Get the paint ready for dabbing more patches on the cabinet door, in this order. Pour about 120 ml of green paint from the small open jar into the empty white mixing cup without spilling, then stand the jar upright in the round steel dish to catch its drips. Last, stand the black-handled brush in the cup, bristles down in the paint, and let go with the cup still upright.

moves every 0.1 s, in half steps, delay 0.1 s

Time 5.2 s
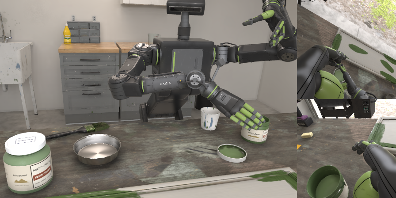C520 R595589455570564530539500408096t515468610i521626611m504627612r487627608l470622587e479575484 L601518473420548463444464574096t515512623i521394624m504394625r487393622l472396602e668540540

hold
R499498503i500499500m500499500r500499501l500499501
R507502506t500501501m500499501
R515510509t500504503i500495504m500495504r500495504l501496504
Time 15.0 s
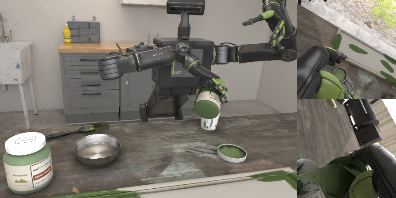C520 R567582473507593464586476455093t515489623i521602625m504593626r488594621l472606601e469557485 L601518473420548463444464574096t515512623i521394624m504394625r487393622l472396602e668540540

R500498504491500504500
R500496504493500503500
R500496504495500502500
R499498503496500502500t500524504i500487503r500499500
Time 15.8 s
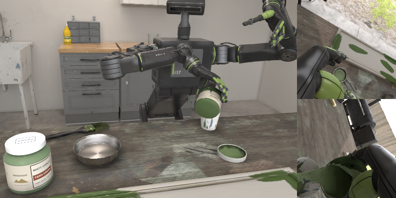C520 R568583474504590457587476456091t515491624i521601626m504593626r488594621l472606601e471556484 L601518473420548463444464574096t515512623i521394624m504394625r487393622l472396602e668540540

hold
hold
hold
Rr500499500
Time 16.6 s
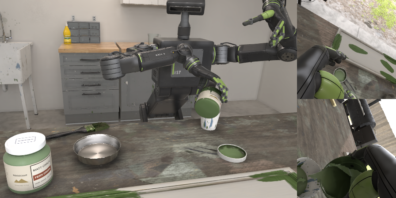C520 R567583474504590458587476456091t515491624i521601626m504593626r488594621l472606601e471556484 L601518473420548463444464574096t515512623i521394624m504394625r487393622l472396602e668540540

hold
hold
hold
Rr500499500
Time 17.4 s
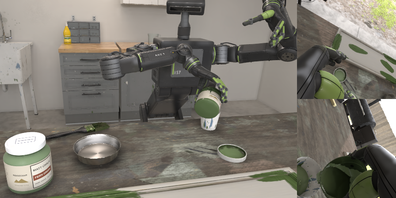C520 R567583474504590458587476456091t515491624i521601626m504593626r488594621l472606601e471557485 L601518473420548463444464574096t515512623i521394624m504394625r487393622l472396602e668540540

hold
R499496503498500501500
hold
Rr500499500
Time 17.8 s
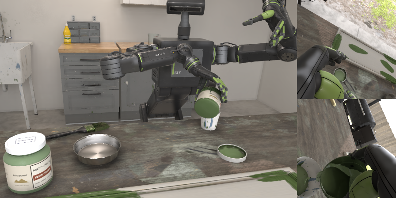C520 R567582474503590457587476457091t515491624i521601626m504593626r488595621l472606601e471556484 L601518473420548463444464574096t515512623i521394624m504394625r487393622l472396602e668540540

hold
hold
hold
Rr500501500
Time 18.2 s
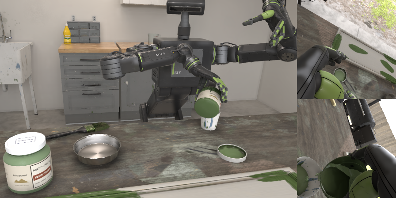C520 R567582474503590457587476457091t515491624i521601626m504593626r488594621l472606601e471556484 L601518473420548463444464574096t515512623i521394624m504394625r487393622l472396602e668540540

hold
R499498503
hold
Rr500499500
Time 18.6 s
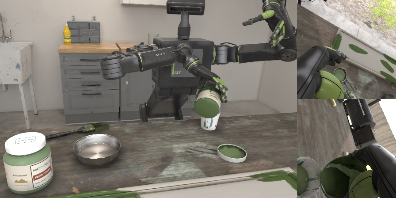C520 R567582474503590457587476457091t515491624i521601626m504593626r488595621l472606601e471556484 L601518473420548463444464574096t515512623i521394624m504394625r487393622l472396602e668540540

R498496501503500497500
R497496499507500497500
R496496495517500494500
R494494492526500490500r500501500
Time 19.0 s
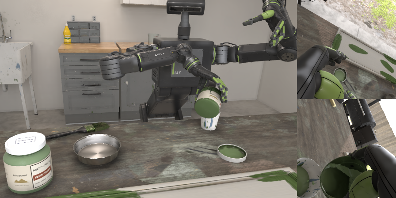C520 R567583474505591459587476456091t515491624i521601626m504593626r488594621l472606601e470557485 L601518473420548463444464574096t515512623i521394624m504394625r487393622l472396602e668540540

R493494490529500487500
R494494492529500487500
R495494494526500489500
R498494495522500490500m500492500r500499500
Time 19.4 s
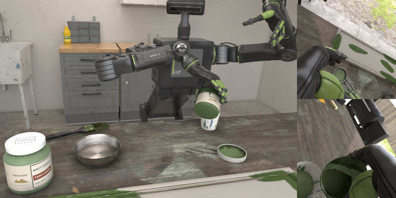C520 R567582472513597479585478451091t515491624i521601626m504593626r488595621l472606601e465559487 L601518473420548463444464574096t515512623i521394624m504394625r487393622l472396602e668540540

R498494496516500493500e491502504
R497494499513500494500
R497494497513500494500
R496496495513500494500r500501500
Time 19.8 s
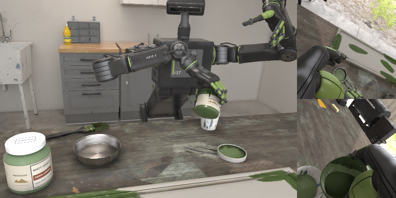C520 R566582472518598492584480449091t515491624i521601626m504593627r488594621l472606601e463560488 L601518473420548463444464574096t515512623i521394624m504394625r487393622l472396602e668541540

R495500494514500496500
R494502492515502495500
R495502489518500492500
R493504485522500490500r500499500
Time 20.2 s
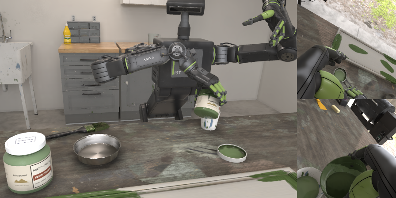C520 R566582470522597503583483446091t515491624i521601626m504593627r488595621l472606601e462561489 L601518473420548463444464574096t515512623i521394624m504394625r487393622l472396602e668540540

R490508483526500489500
R487508480527502488500
R473508473526506489500
R457504469521512488500t501522504r500501500
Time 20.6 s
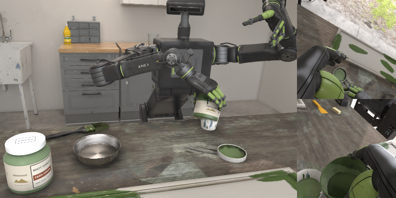C520 R564584467530593521581486443091t514491624i521601626m504593627r488594621l472606601e459566490 L601518473420548463444464574096t515512623i521394624m504394625r487393622l472396602e668540540

R436502465515522489500e447504534
R418502464510528489500e432500548
R407500463509532490500e429500556
R407500463507532490500r500499500e434500558
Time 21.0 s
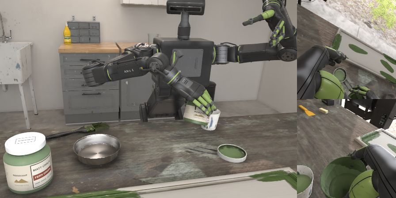C520 R552585459542587527571487430092t514490623i521601626m504593627r488595621l472606601e449567497 L601518473420548463444464574096t515512623i521394624m504394625r487393622l472396602e668540540

R409500462507532490500e442494557
R410500461507532490500e451492552
R410498461507532490500e454488554
R409500462507532490500t502523504r500501500
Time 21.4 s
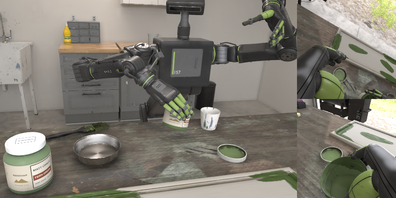C520 R532585451554582519551487415092t514490623i521601626m504593627r488594621l472606601e436566510 L601518473420548463444464574096t515512623i521394624m504394625r487393622l472396602e668540540

R409500462507534490500
R410500461507534490500
R411500463507532490500
R411500463507532490500i499488503r500499500
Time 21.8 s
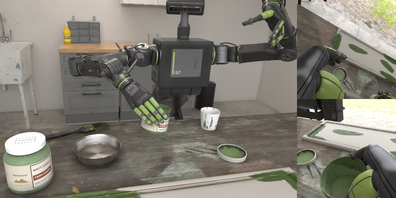C520 R512586442564576509527488404091t515491624i521601626m504593627r488595621l472606601e428564520 L601518473421548463444464574096t515512623i521394624m504394625r487393622l472396602e668540540

R411498463507532490500
R411498463507532490500
R411500463507534490500
R414500464507532490500m500491499r500501500
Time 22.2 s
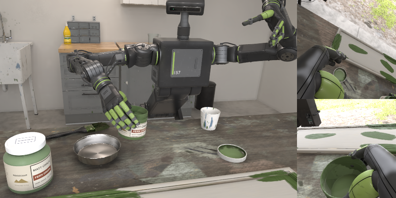C520 R493586433570571496502492400090t515492624i521601626m504593627r488594621l472606601e425561527 L601518473421548463444464574096t515512623i521394624m504394625r487393622l472396602e668540540

R415498466505532491500
R419498466505530491500
R436498474504524494500
R460498483503516497500t500521504r500499500
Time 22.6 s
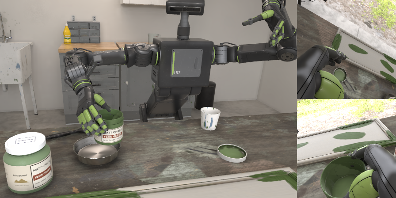C520 R474586424573566482478498402090t515492624i521601626m504593627r488595621l472606601e423560530 L601518473421548463444464574096t515512623i521394624m504394625r487393622l472396602e668540540

R482496493501508497500
R496496500
hold
Rt500523504r500501500
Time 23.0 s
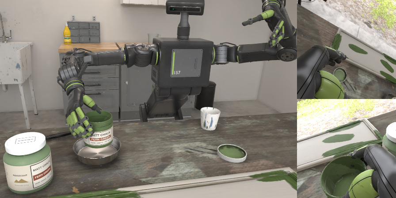C520 R468587421573564478471500404094t515489623i521602625m504594626r488594621l472606601e423560530 L601518473421548463444464574096t515512623i521394624m504394625r487393622l472396602e668540540

hold
hold
R503494503i499486503m501489500r500499500
R506494504
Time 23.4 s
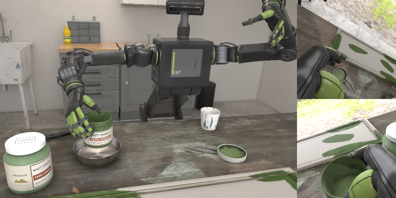C520 R468587421573564478471500404091t515493624i521602625m504594626r488595621l472606601e423560530 L601518473421548463443464574096t515512623i521394624m504394625r487393622l472396602e668540540

hold
Rt500520503r500501500
hold
hold
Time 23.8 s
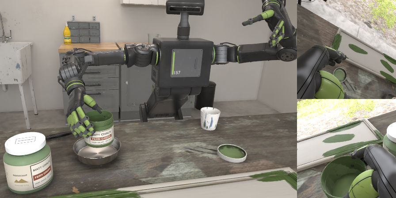C520 R469586421573564478471500404089t515493624i520600626m504594627r488594621l472606601e423560530 L601518473421548463444464574096t515512623i521394624m504394625r487393622l472396602e668540540

Rt500520503m500489499r500499500
hold
hold
hold
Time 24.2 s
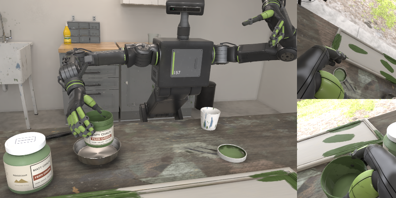C520 R469586421573564478471500404089t515493624i520600626m504594626r488594621l472606601e423560530 L601518473421548463444464574096t515512623i521394624m504394625r487393622l472396602e668540540

Rr500501500
hold
hold
hold
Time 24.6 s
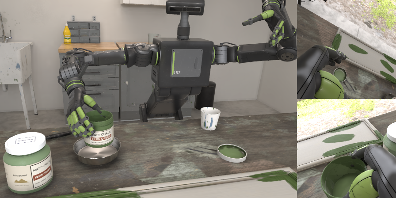C520 R469586421573564478471500404089t515493624i520600626m504594626r488594621l472606601e423560530 L601518473421548463444464574096t515512623i521394624m504394625r487393622l472396602e668540540

R499504503
R497514503
R495530502
R496540502
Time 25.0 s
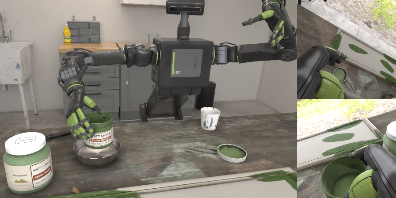C520 R468588421573564478471500404089t515493624i520600626m504594626r488595621l472606601e423560530 L601518473421548463444464574096t515512623i521394624m504394625r487393622l472396602e668540540

R499540503t499520503i501488503r500499500
R502528504
R502516504
R502508504
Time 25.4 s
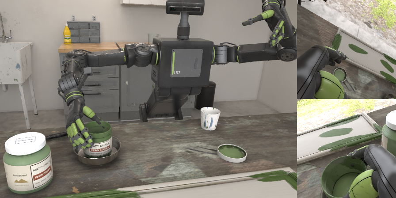C520 R468597421573564478471500404089t514493624i521602626m504594626r488594621l472606601e423561530 L601518473421548463444464574096t515512623i521394624m504394625r487393622l472396602e668540540

Ri499485503r500501500
hold
hold
Rt501520503i499489502r500499500
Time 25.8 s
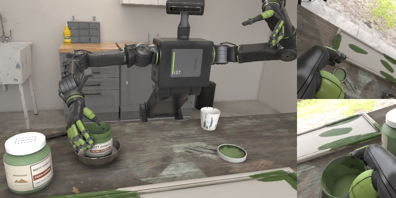C520 R468597422573564477471499404088t514493624i521600626m504594626r488595621l472606601e423561530 L601518473421548463444464574096t515512623i521394624m504394625r487393622l472396602e668540540

hold
hold
Rt501520503i499490502m500488500r500501500
Rt500511502i499495501m500493500
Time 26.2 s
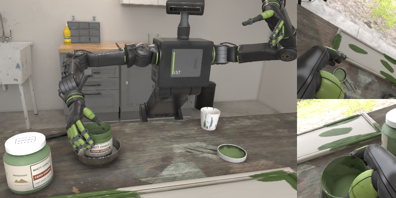C520 R468597422573564477471499404087t514494624i521599626m504594626r488594621l472606601e423561530 L601518473421548463444464574096t515512623i521394624m504394625r487393622l472396602e668540540

Rt500501500i500499500m500499500r500500501
Rt500498500i500502500m500502500r500502500l500502499
Rt500496499i500504499m500504500r500504500l500504497
Rt500494498i500509496m500513498r500511499l500509493
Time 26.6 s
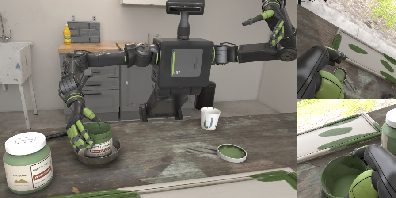C520 R468598422573564477471499404091t515491624i521600626m505596626r488595622l472606600e423561530 L601518473421548463444464574096t515512623i521394624m504394625r487393622l472396602e668540540

Rt500491495i500512494m500516496r500514497
Rt500491495i500511494m500512497r500512497l500503498
Rt500496498i500503499r500507498l500497503
R499494503t500499499i499500500m500503498r500505498
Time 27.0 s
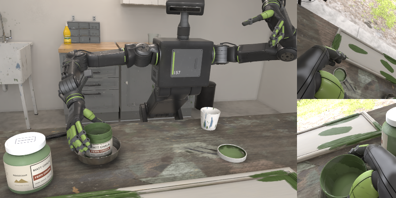C520 R468598422573564478471500404096t515482620i521613620m505611623r487609619l472614594e424562530 L601518473421548463444464574096t515512623i521394624m504394625r487393622l472396602e668540540

R494488505i500499501l500498502
R484476507t500495497i500504497m500506496r500506496l500503497
R472462510r500505497
R461452515t498495497i500505496m500505496r500505497l500504496
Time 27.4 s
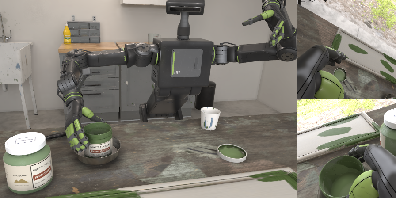C520 R466596422573564478471500404096t515480619i521613620m504614621r487614617l472612597e423561531 L601518473421548463444464574096t515512623i521394624m504394625r487393622l472396602e668540540

R451442518t500497498i500503498l500503497
R446438517
R447438519l499503497
R455446516
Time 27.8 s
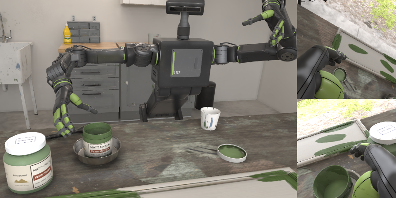C520 R455585425573564478471500404096t514475616i521618616m504619617r487619614l473612596e421557536 L601518473421548463444464574096t515512623i521394624m504394625r487393622l472396602e668540540

R468462512
R482478508
R493488503
hold
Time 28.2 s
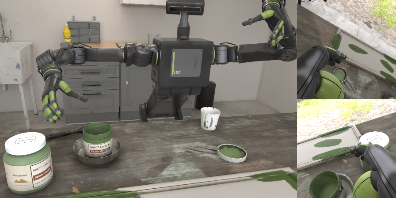C520 R448577428573564478471500404096t515475616i521618616m504619617r487619614l472613596e421555538 L601518473421548463444464574096t515512623i521394624m504394625r487393622l472396602e668540540

hold
hold
Rm500499501
Rt500503502i498497502m499483503r500493502l500502498
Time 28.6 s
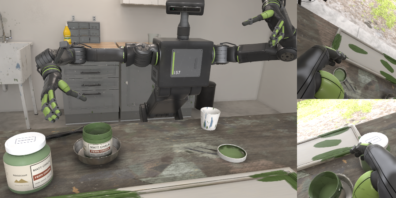C520 R448577428573564478471500404096t515475616i521618616m504619617r487619614l472613596e421555538 L601518473421548463444464574096t515512623i521394624m504394625r487393622l472396602e668540540

Rt501507505i496493505m500453496r500461503l500485508
Rt503510506i495489506m501434474r501429481l504448506
Rt502510505i496490505m502444460r502432456l506429481
Rm502472464r505461452l506444457
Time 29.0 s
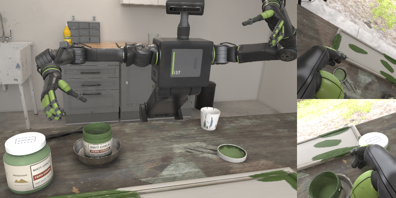C520 R448577428573564478471500404096t516481620i518612621m504573613r485579616l472594605e421555538 L601518473421548463444464574096t515512623i521394624m504394625r487393622l472396602e668540540

Rt498504502m501491479r503491471l506476459
Rm500497491r500498492l502497478
Rm500498496r500500495l501500494
Rl501500497
